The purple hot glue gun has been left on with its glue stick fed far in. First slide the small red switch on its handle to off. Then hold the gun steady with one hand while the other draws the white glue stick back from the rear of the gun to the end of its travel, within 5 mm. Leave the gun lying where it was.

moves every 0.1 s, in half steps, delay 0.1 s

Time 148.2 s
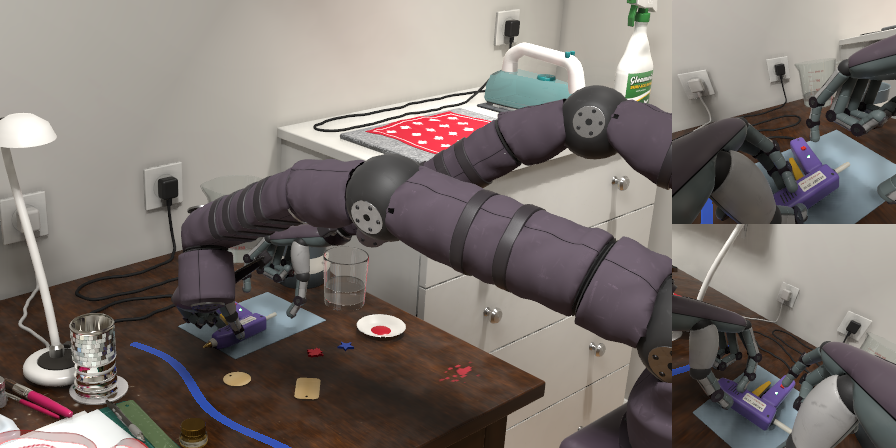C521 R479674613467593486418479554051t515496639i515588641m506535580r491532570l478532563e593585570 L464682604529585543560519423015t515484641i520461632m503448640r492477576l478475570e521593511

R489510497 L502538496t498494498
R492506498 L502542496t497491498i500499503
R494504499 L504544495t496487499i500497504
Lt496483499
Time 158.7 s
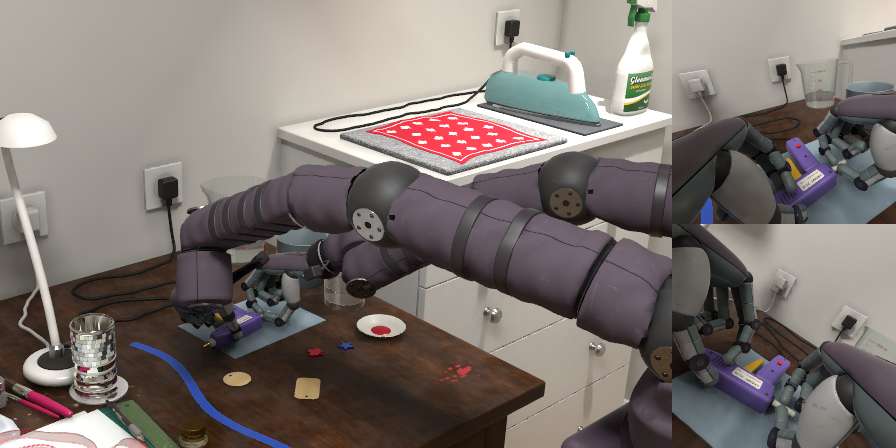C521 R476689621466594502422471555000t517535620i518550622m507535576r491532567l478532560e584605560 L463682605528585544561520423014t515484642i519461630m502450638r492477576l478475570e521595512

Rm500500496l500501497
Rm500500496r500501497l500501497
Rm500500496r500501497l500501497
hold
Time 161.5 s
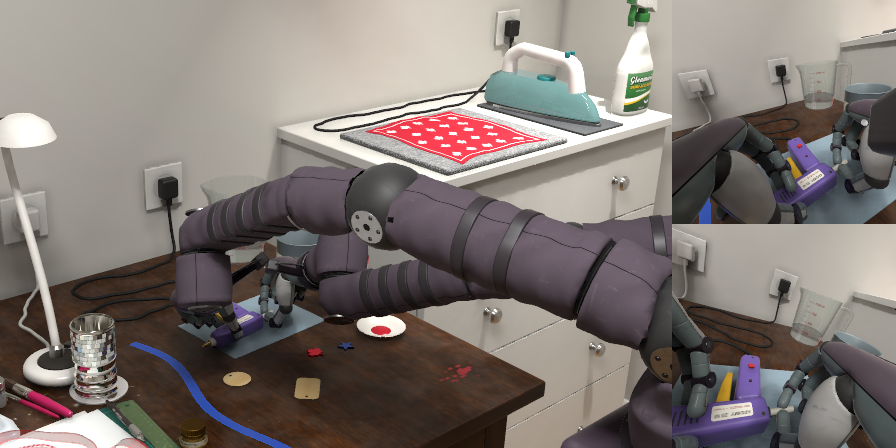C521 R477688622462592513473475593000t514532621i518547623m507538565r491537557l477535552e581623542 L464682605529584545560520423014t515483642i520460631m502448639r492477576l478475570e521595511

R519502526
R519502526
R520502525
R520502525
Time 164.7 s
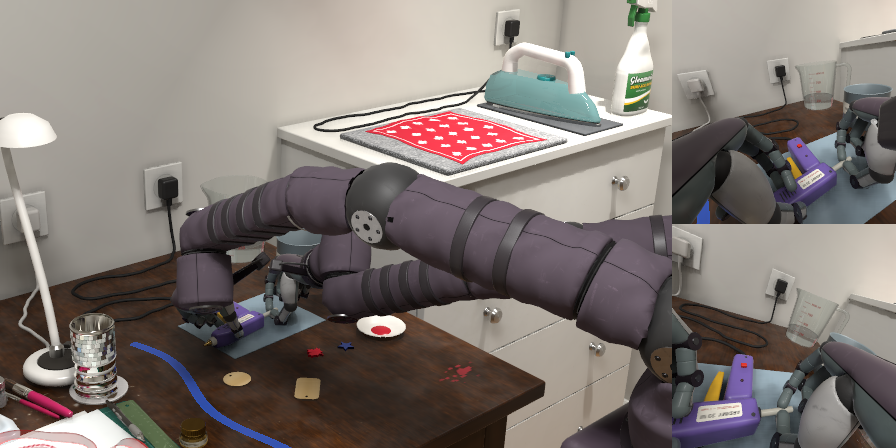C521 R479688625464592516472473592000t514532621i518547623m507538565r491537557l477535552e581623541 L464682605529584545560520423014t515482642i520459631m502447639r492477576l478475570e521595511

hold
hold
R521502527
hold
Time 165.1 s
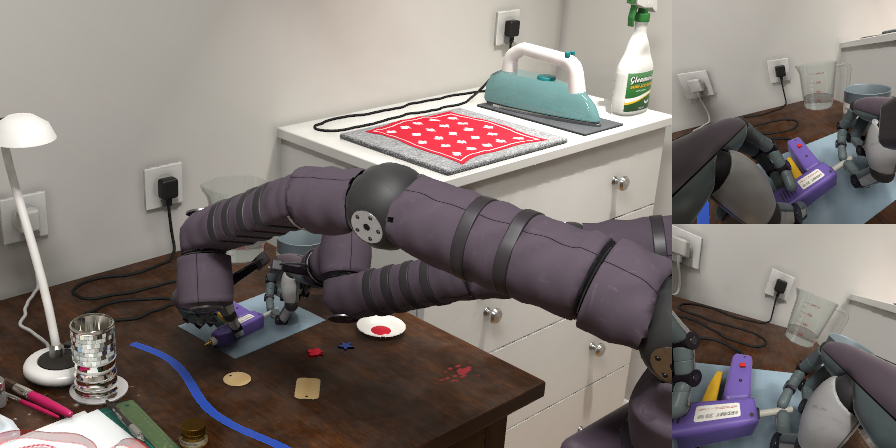C521 R479688626464592516472473592000t514532621i518547623m507538565r491537557l477535552e581623542 L464682605529584545560520423014t515482642i520459631m502447639r492477576l478475570e521595511

R521502527501502497500
hold
hold
R520502525
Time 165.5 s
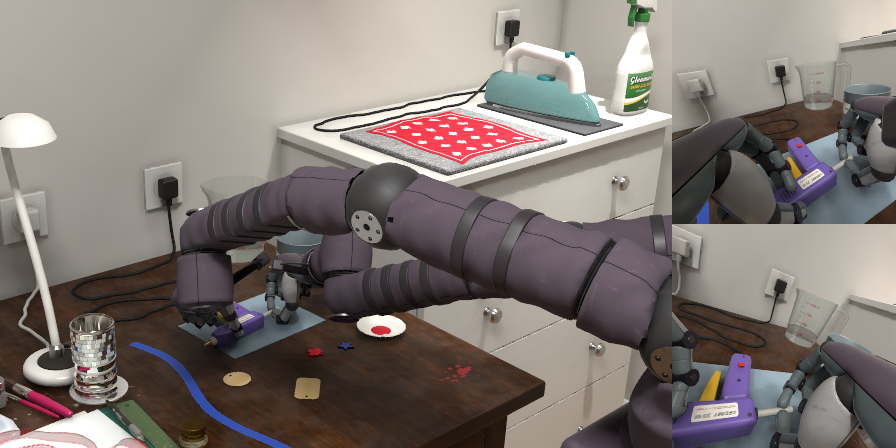C521 R479688626464592516472473592000t514532621i518547623m507538565r491537557l477535552e581623542 L464682605529584545560520423014t515482642i520459631m502447639r492477576l478475570e521595511

R520502525
R521502527
R521502527502504499500
hold
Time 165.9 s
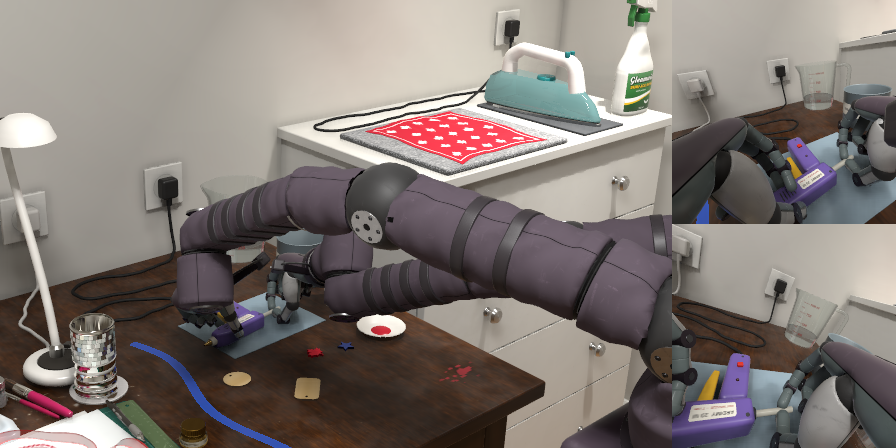C521 R480688626464592516472473592000t514532621i518547623m507538565r491537557l477535552e581623542 L464682605529584545560520423014t515482642i520459631m502447639r492477576l478475570e521595511

hold
R520502525
R520502525
R521502527
hold
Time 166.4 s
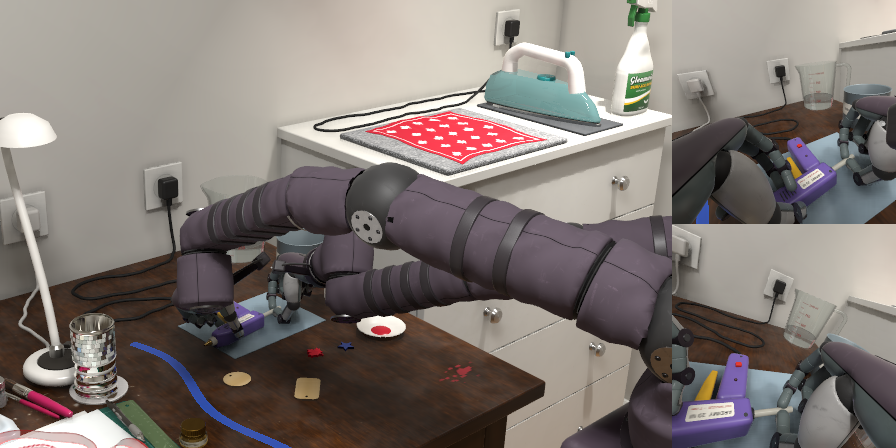C521 R480688627464592517472472592000t514532621i518547623m507538565r491537557l477535552e581623541 L464682605529584545560520423014t515482642i520459631m502447639r492477576l478475570e521595511

R521502527
R521502527501504497500
hold
hold
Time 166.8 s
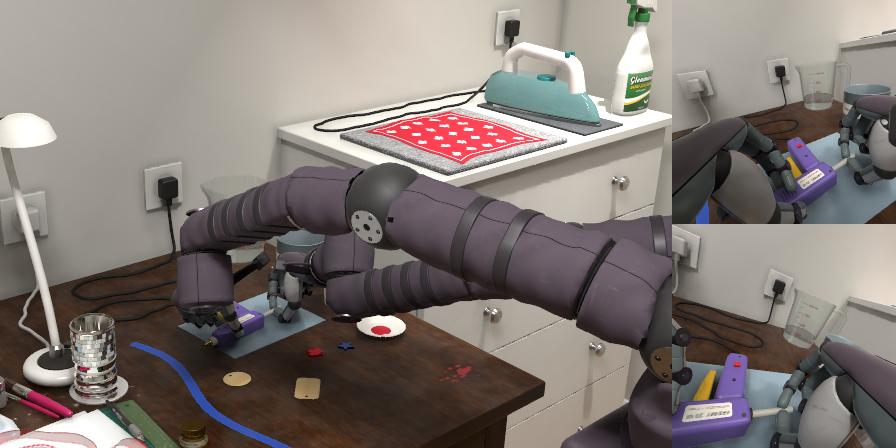C521 R480688627464592517472472592000t514532621i518547623m507538565r491537557l477535552e581623541 L464682606529584545560520423014t515482642i520459631m502447639r492477576l478475570e521595511

R521502527
hold
R521502527
hold
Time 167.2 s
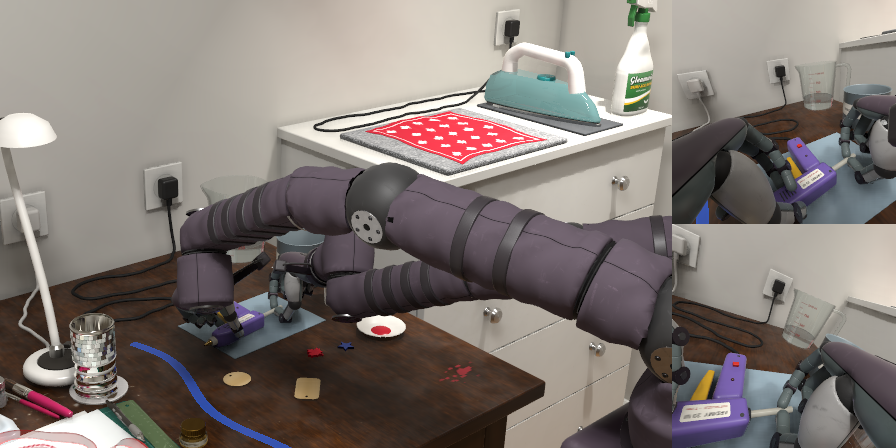C521 R481688628465592518472471592000t514532621i518547623m507538565r491537557l477535552e581623541 L464682606529584545560521423014t515482642i520459631m502447639r492477576l478475570e521595511

R521502527
R521502527501504497500
hold
hold
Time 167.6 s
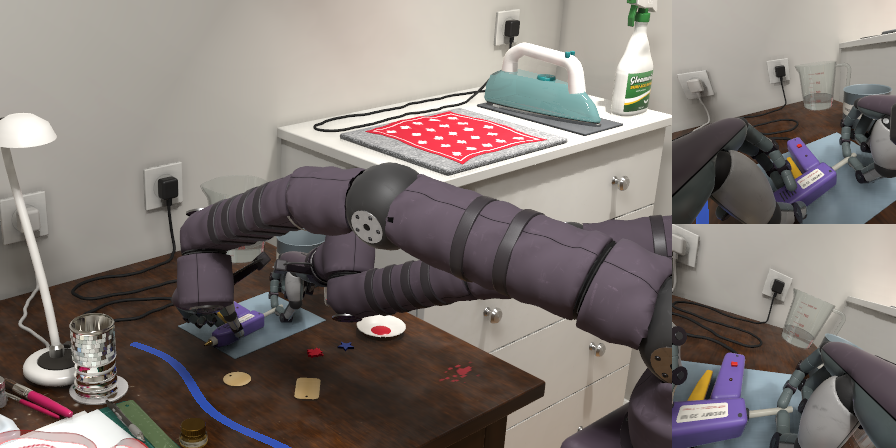C521 R481688628465592518472471592000t514532621i518547623m507538565r491537557l477535552e581623542 L464682606529584545560521423014t515482642i520459631m502447639r492477576l478475570e521595511

R520502525
R520502525
R521502527
hold
R521502527
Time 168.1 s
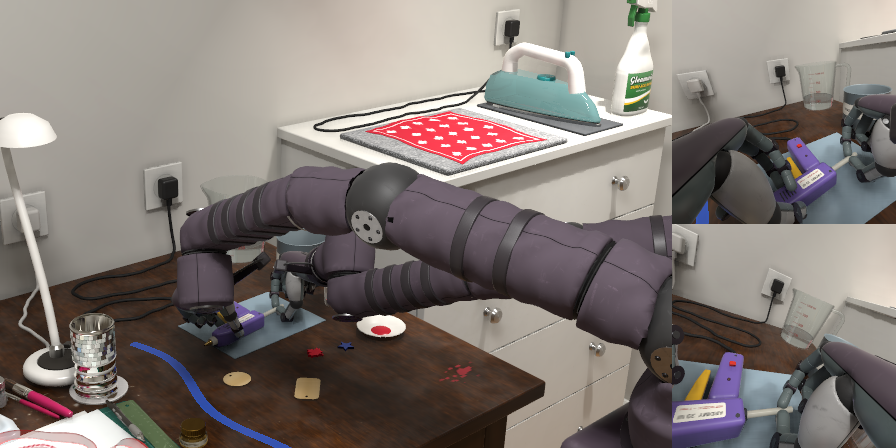C521 R481688629465592518472471591000t514532621i518547623m507538565r491537557l477535552e581623542 L464682606529584545560521423014t515482642i520459631m502447639r492477576l478475570e521595511

R523502526501504497500
hold
hold
R520502525
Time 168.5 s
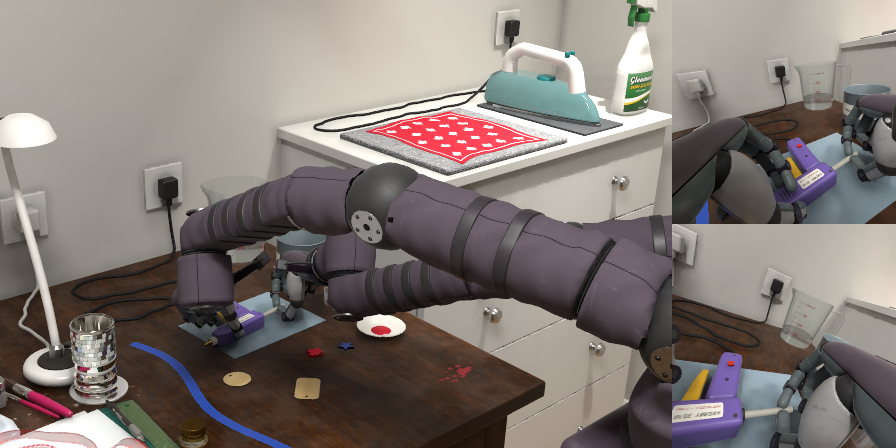C521 R482688629466592519472471591000t514532621i518547623m507538565r491537557l477535552e581623542 L464682606529584545560521423014t515482642i520459631m502447639r492477576l478475570e521595511

R520502525
R521502527
hold
hold
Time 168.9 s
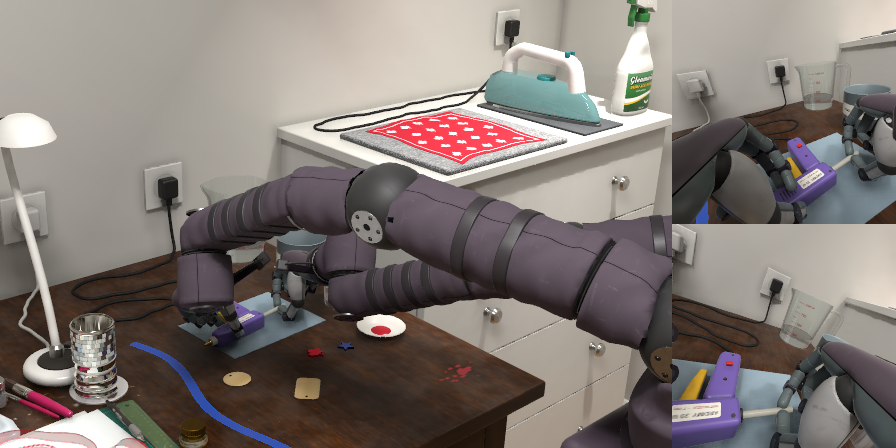C521 R482688630466592519472471591000t514532621i518547623m507538565r491537557l477535552e581623542 L464682606529584545560521423014t515482642i520459631m502447639r492477576l478475570e521595511

R521502527501502497500
hold
hold
R521502527
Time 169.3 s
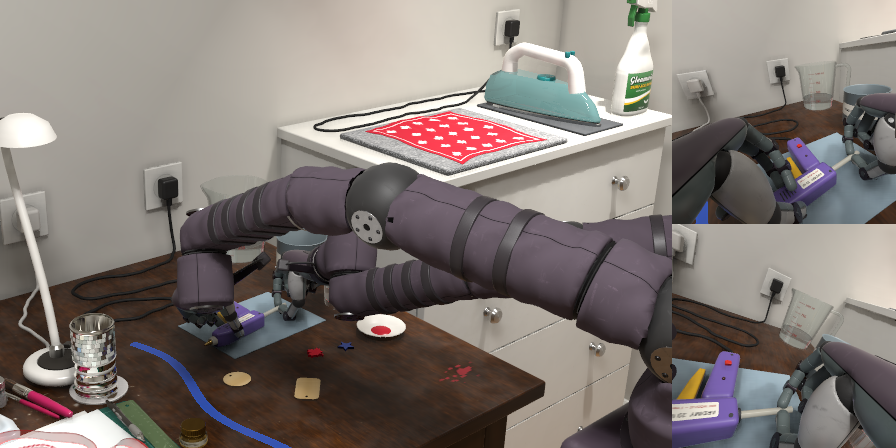C521 R482688630466592519471470591000t514532621i518547623m507538565r491537557l477535552e581623542 L464682606529584545560521423014t515482642i520459631m502447639r492477576l478475570e521595511

hold
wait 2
R520502521 L494542475
R515502517 L496542479
R511502510 L498542482
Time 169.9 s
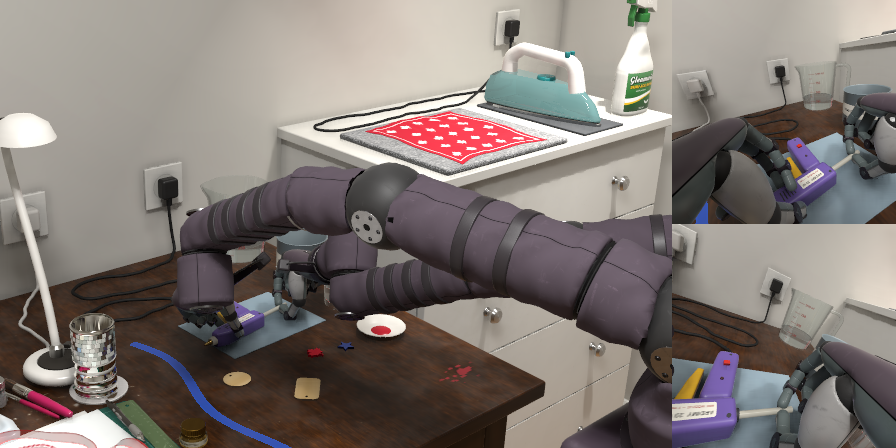C521 R482688630466592519471470591000t514532621i518547623m507538565r491537557l477535552e581623542 L464682606529584545560521423014t515482642i520459631m502447639r492477576l478475570e521595511

R508502505 L502542487
R504502500500504500500 L504542491
R503502501
R503502501 L505542490
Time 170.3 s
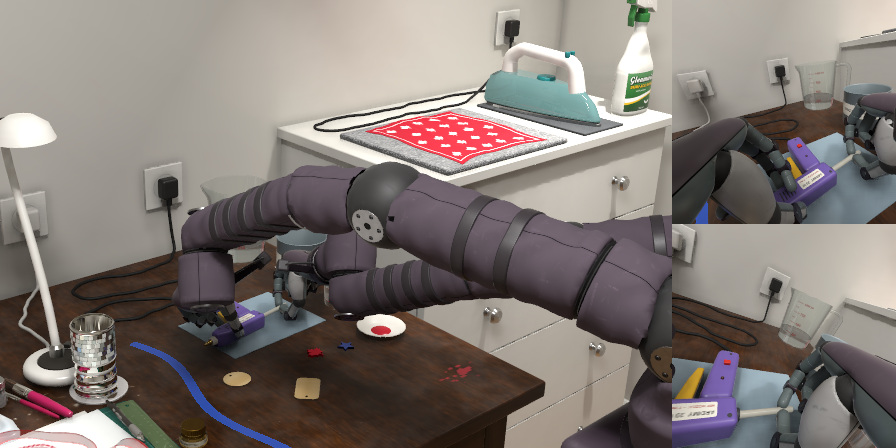C521 R482688630467592520472470591000t513532621i518548623m507538565r491537557l477535552e581623542 L464682606529585545560520423014t515482642i520460631m502447639r492477576l478475570e521595512

hold
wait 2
R501502497t503510496i501491494 L505536490
R497502492t500499500i500499500 L504532488
R493502488t500498500i500502500 L506526487
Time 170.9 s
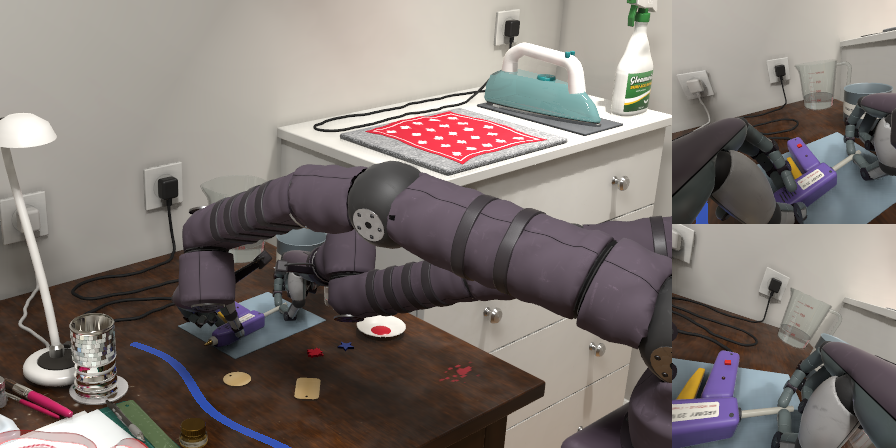C521 R482688630467592520473470591000t512533621i517548623m507538565r491537557l477535552e581624542 L464682606528585545561520423014t515483642i520460631m502448639r492477576l478475570e521595512

R490502485t500495501i500504500 L506520487
R490502485t501491501i500511499m500499503r500498503l500499503 L506514487
R494500487t502490502i499511499m500499507r500498506l501498505 L506510487
Rt504492501i499506500m500499507r500498506l501498505 L504504488
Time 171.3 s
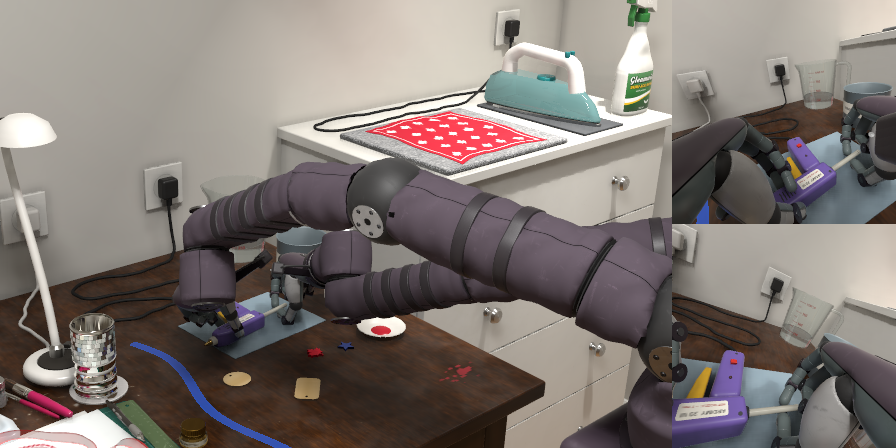C521 R481689628467592520473470592003t512528621i517554623m507537566r491536558l477535553e581624541 L464682606528585544561520423013t514482642i519460631m502447639r492477576l478475570e521594512

R499498491t504495500m500500508r500499507l500499506 L503500486
R503490489t504496499i500499500m500499507r500498506l500499505 L503500489t500483497i501501501
R506476487i500499500r500498505l500499504 Lt501483497i501501501
R514458484t502499500m500499503 Li501501502
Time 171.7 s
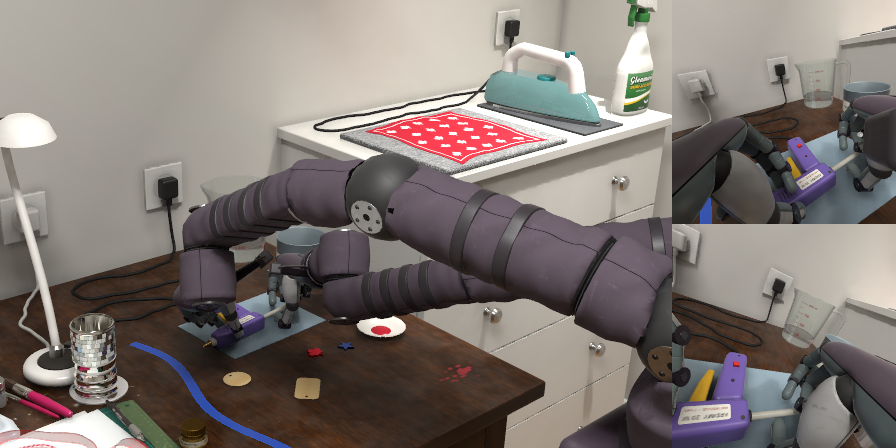C521 R480688627467592520473471592012t516521621i516560623m507536577r491533567l477533560e581624540 L464682604528585543561519423013t514482642i520461632m502446640r492477576l478475570e521592511

R523442483500498500500t500504500 L505500497
R537424477503488501500t499504500 L507500500t498481496i500498502
R551410473504476500500 L512500504t497481496i500496503m503515492
R564402467507466500500t499502500 L518500510
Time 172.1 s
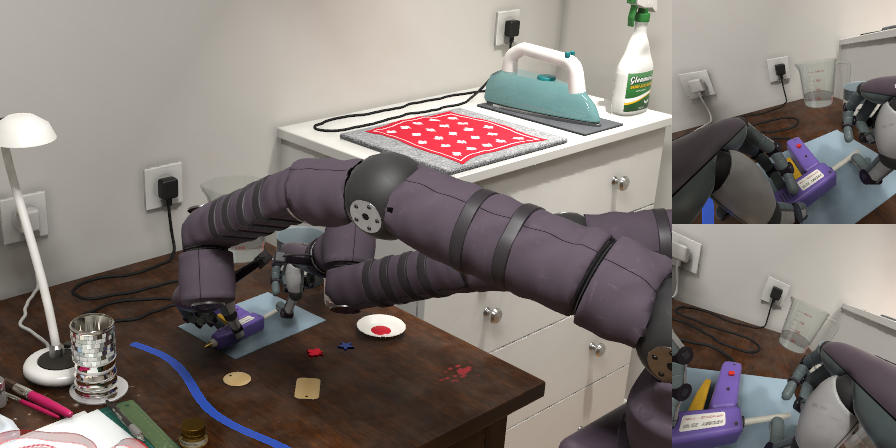C521 R482681624466592520471470591010t517523621i516560623m507535580r491532570l478532562e579615533 L464682604528586543560519423012t515482642i520463632m502447639r492477576l478475570e521592510

R573402466509460499500 L524502516e511502517
R580406462509458499500 L528502523
R583412463509456499500 L529502524
R581420464507458500500e550340516 L531502523
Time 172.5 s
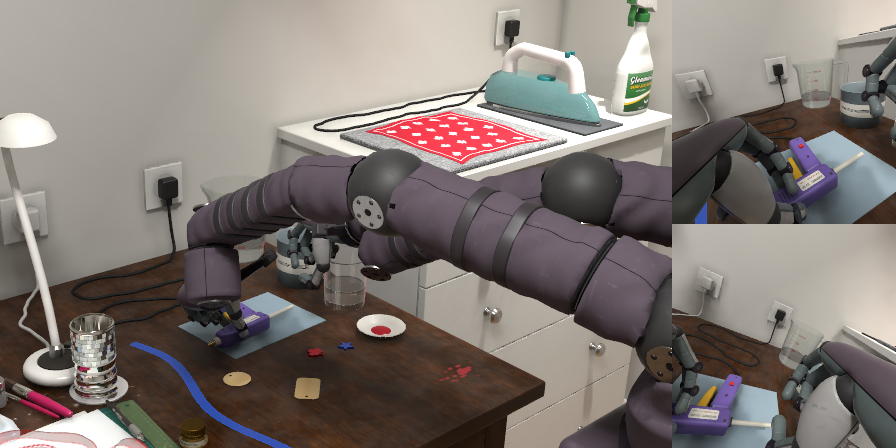C521 R492666620463591517455466583008t516525621i516560623m507535580r491532570l478532562e580591523 L466682606528586543560519423013t514482642i520462632m503447640r492477576l478475570e522591512

R576430467507462500500 L530502521
R563444473504468500500 L527504521
R548458479502476499500 L522504517
R530474488500484500500 L516504511
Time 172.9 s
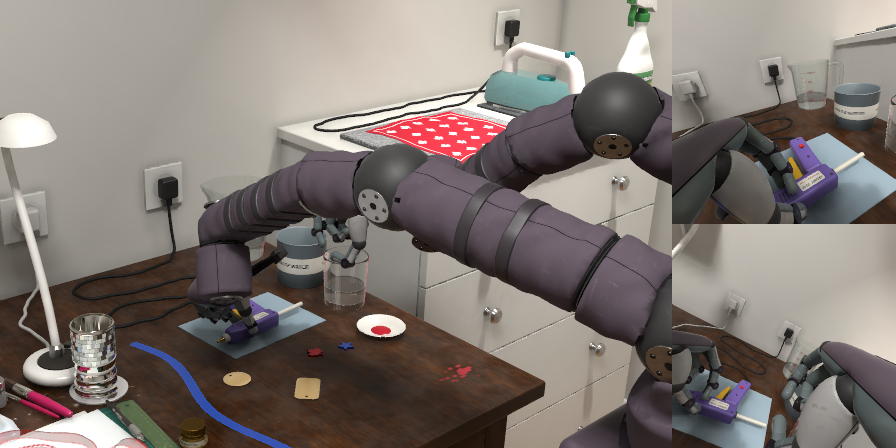C521 R503654614460590514439462570008t516525621i516560623m507535580r491532570l478532562e587568524 L470682609528586543561519423013t514483642i520462632m503447640r492477576l478475570e524590514

hold
R509494499
L509504504
hold
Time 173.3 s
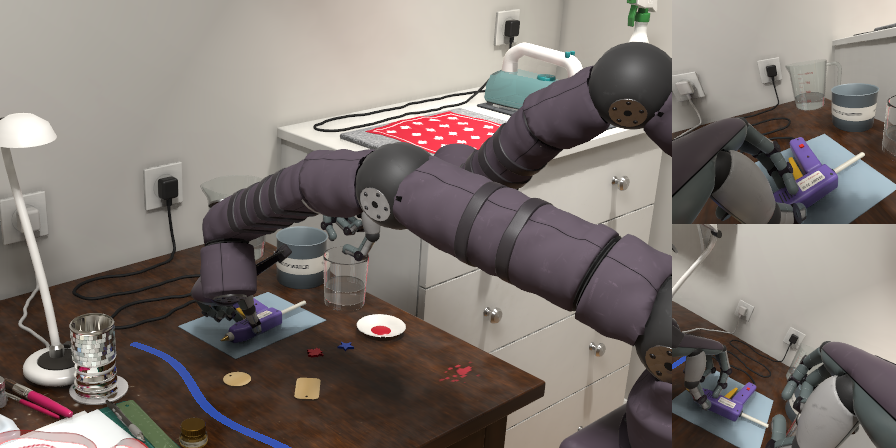C521 R507651613459590511435462566008t516525621i516560623m507535580r491532570l478532562e591562527 L471682610528586543561519423013t514483642i520463632m503447640r492477576l478475570e524590514

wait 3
R503498501
R504498502
hold
hold
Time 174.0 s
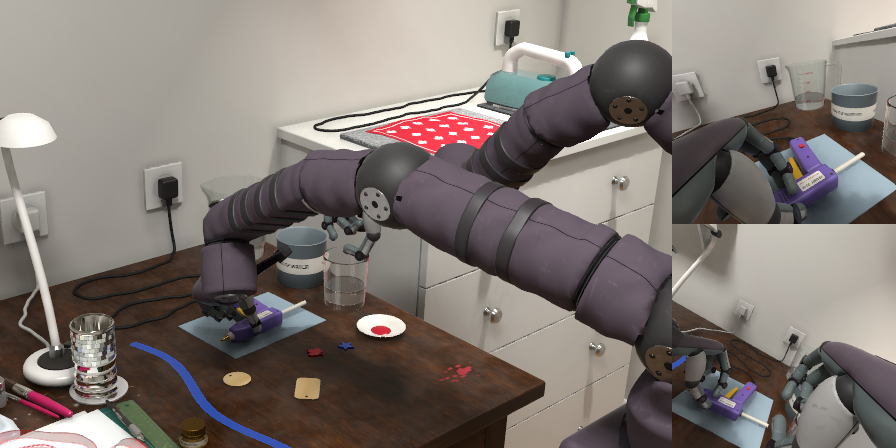C521 R507651613459591511435462566008t516525621i516560623m507535580r491532570l478532562e591562527 L471682610528586543561519423013t514483642i520463632m503447640r492477576l478475570e524590514

hold
Lt501511500i500497501m500495500
Lt504521499i500496501m500493499
Lt507520499i500494502m501493499
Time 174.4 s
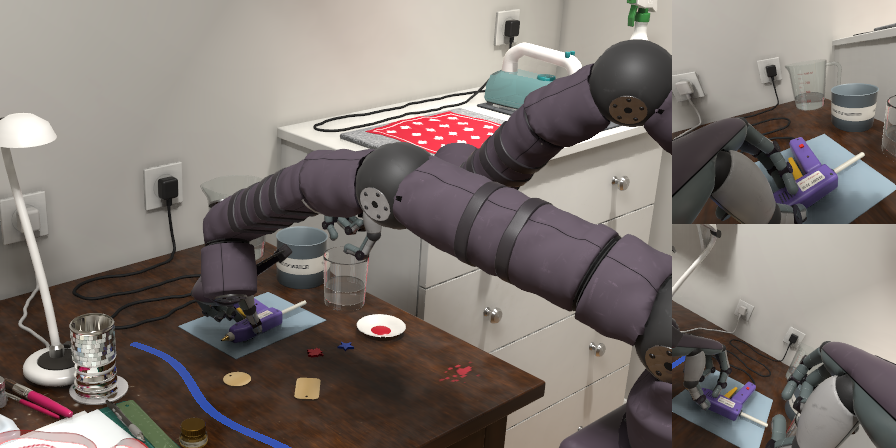C521 R507651613459591511435462566008t516525621i516560623m507535580r491532570l478532562e591562528 L471682610528586543561519423018t514487642i520462631m503445639r492477576l478475570e524590514

Lt502514498i500494503m501493498
Lt497504499i500494504m500491500
Lt496500500i501495504m499490502
Lt497498500i501498503
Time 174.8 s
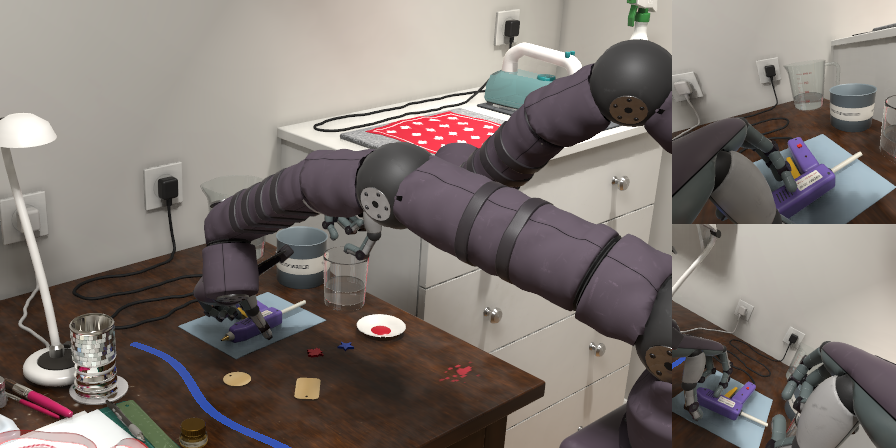C521 R507651613459591511435462566008t516525621i516560623m507535580r491532570l478532562e591562528 L472682610528586543560519423043t516505640i519460632m504434638r492477576l478475570e524590514

Li501500503
Li501501502
L506504501
Li500499501
Li499498500
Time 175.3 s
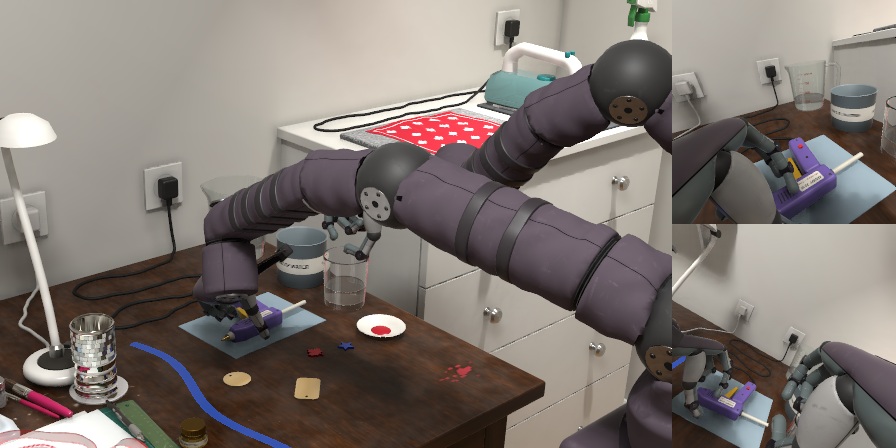C521 R507651613459591511435462566008t516525621i516560623m507535580r491532570l478532562e591562528 L471682610528586543560519423042t515503640i521462633m503429640r492477576l478475570e524590514

Li499497500
Li499497500
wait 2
Li501499503
Li501500502
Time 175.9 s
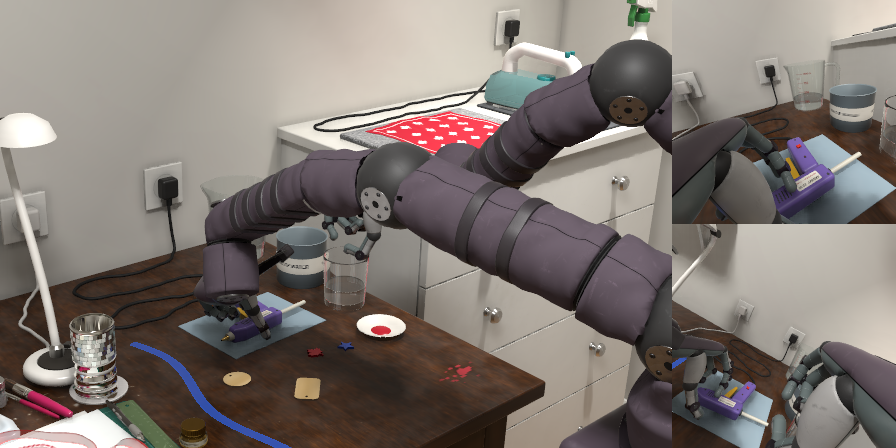C521 R507651613459591511435462566008t516525621i516560623m507535580r491532570l478532562e591562528 L472682610528586543560519423043t515503640i519460631m503429640r492477576l478475570e524590514

Li501501502
L505494497499500503500i501500502
L507480496500498504500
L512460493500496507500i500499501
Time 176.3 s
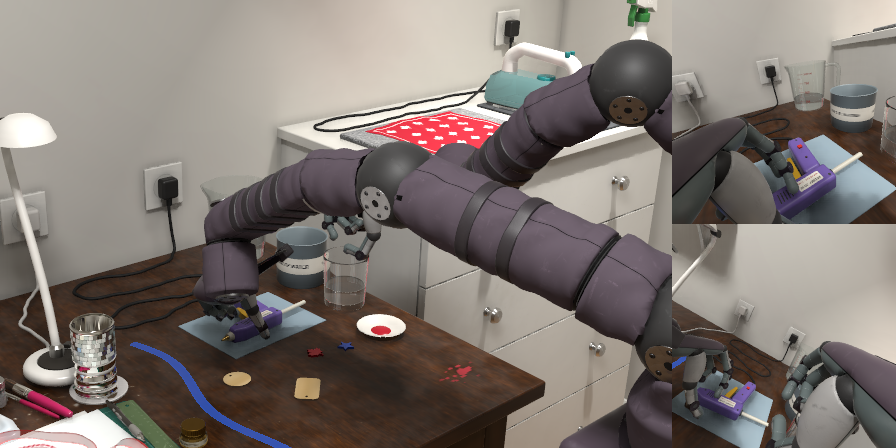C521 R507651613459591511435462566008t516525621i516560623m507535580r491532570l478532562e591562528 L471681610528586543560519423043t515503640i520461633m503429640r492477576l478475570e524590514

L515436486499492510500i499499500
R503496498 L524414471498490513500t500497500i499500499
L539400452496488517500t500495500i500500499
L551394435497486518500t500495499i500500499
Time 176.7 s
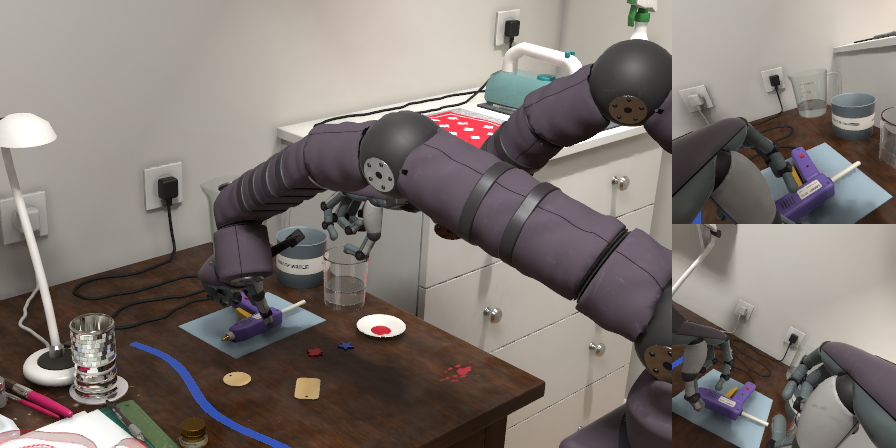C521 R507651613459591511435462566008t516525621i516560623m507535580r491532570l478532562e591562528 L473673608521587544563522425041t515501640i520461633m503429640r492477576l478475570e525580511

L560398422496486519500t500496499m501499500
L558414424496486517500
L553434434495490515500
L547448443496492512500
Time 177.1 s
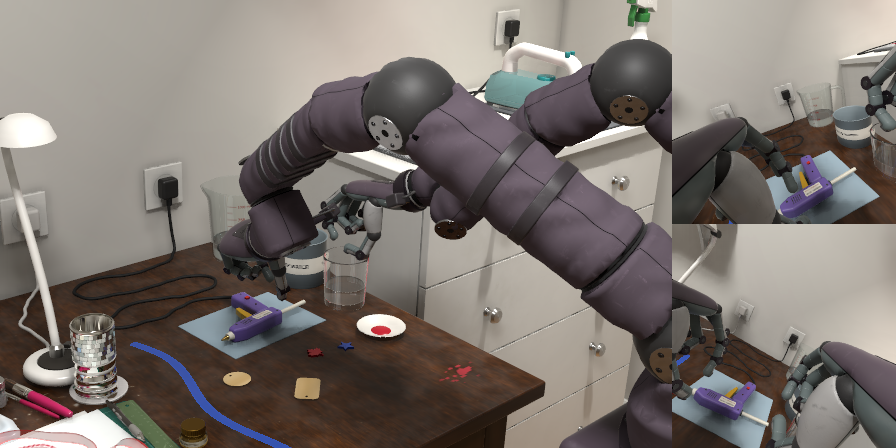C521 R507651613459591511435462566008t516525621i516560623m507535580r491532570l478532562e591561527 L480658597509589544566528430036t515496639i520461633m504428640r492477576l478475570e525561494

L540456451496494509500
L535460457498496508500
L526470470500496507500
L517482482
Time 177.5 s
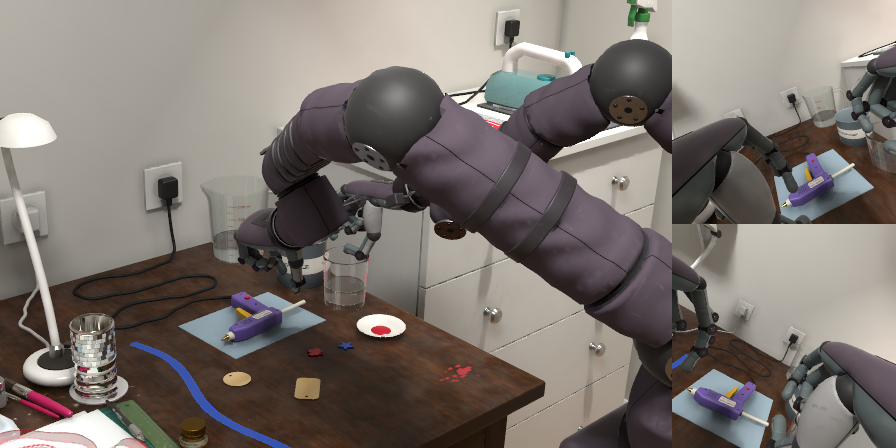C521 R507651613459591511435462566008t516525621i516560623m507535580r491532570l478532562e591561528 L486651589503590543567530432036t515496639i520461633m504428640r492477576l478475570e520560475

R503498501
hold
hold
hold
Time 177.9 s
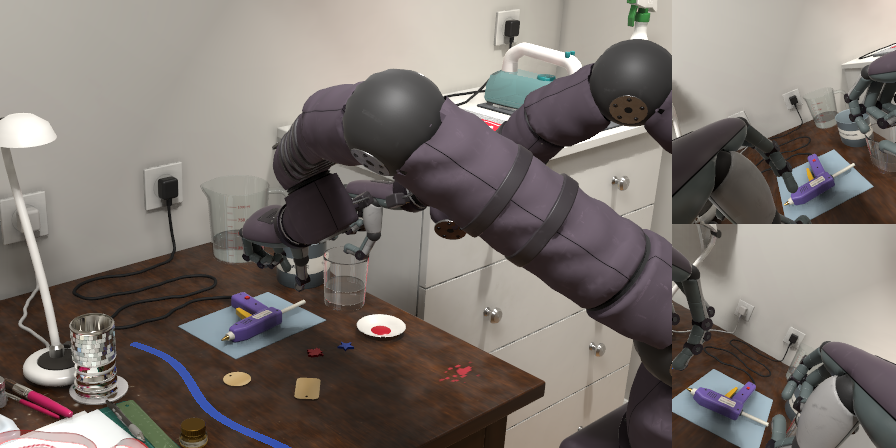C521 R507651613459591511435462566008t516525621i516560623m507535580r491532570l478532562e591561528 L487650588501590543567531433036t515496639i520461633m504428640r492477576l478475570e520560471

hold
hold
L502498499
hold
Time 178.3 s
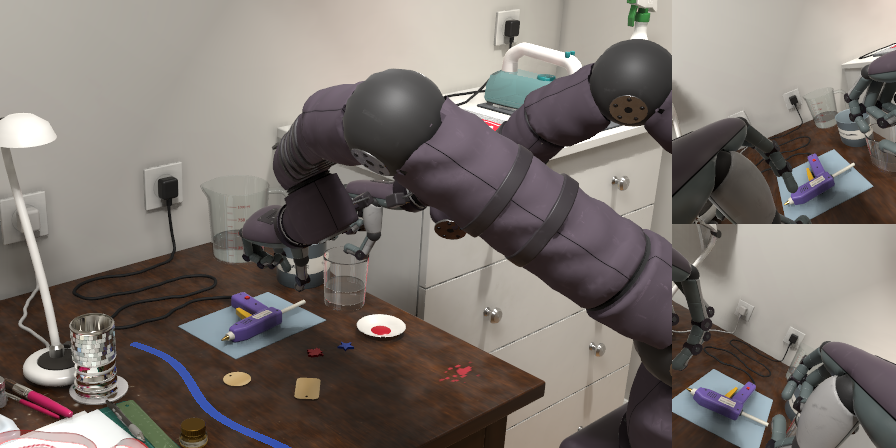C521 R507651613459591511435462566008t516525621i516560623m507535580r491532570l478532562e591561528 L487650588501590543567531433036t515496639i520461633m504428640r492477576l478475570e520560471

hold
hold
hold
hold
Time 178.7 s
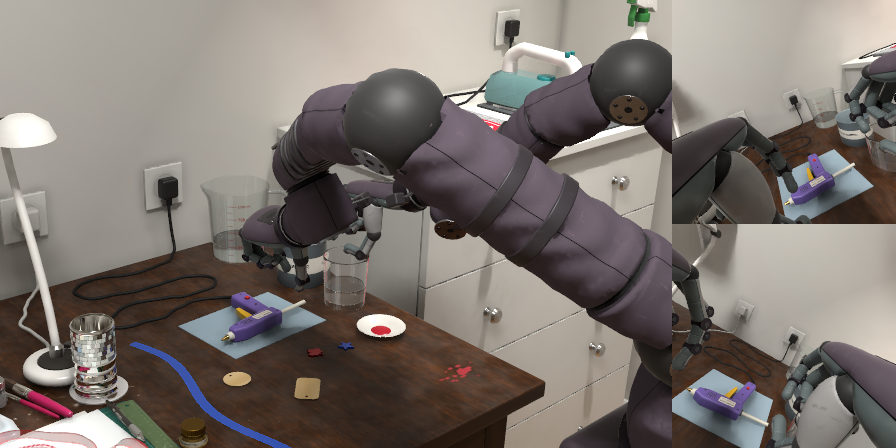C521 R507651613459591511435462566008t516525621i516560623m507535580r491532570l478532562e591561528 L486650588501590543567531433036t515496639i520461633m504428640r492477576l478475570e520560471

done
